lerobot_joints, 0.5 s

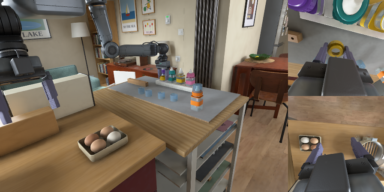R joints -12 -8 20 130 -12 -97 -10, 386 -342 279, 33 -9 -94, -2 -100 9, 94. L joints 1 1 56 88 -7 -90 30, 270 578 100, 0 1 -100, 98 -18 0, 52. Torso joints 715. Base. Camera 805 -491 436, -52 77 -37, 84 53 -7
{"right_j1.pos": -11.5, "right_j2.pos": -8.3, "right_j3.pos": 20.1, "right_j4.pos": 130.3, "right_j5.pos": -12.4, "right_j6.pos": -96.8, "right_j7.pos": -10.0, "right_grip.pos": 100, "left_j1.pos": 0.9, "left_j2.pos": 1.4, "left_j3.pos": 56.4, "left_j4.pos": 88.5, "left_j5.pos": -6.6, "left_j6.pos": -89.7, "left_j7.pos": 29.7, "left_grip.pos": 56, "t1.pos": 714.5, "forward.pos": 0.0, "left.pos": 0.0, "turn_left.pos": 0.0}

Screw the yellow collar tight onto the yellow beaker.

{"right_j1.pos": -11.5, "right_j2.pos": -8.3, "right_j3.pos": 20.1, "right_j4.pos": 130.3, "right_j5.pos": -12.4, "right_j6.pos": -96.8, "right_j7.pos": -10.0, "right_grip.pos": 100, "left_j1.pos": 3.6, "left_j2.pos": 8.7, "left_j3.pos": 46.5, "left_j4.pos": 88.0, "left_j5.pos": 24.4, "left_j6.pos": -97.4, "left_j7.pos": 71.5, "left_grip.pos": 49, "t1.pos": 714.5, "forward.pos": 0.0, "left.pos": 0.0, "turn_left.pos": 0.0}
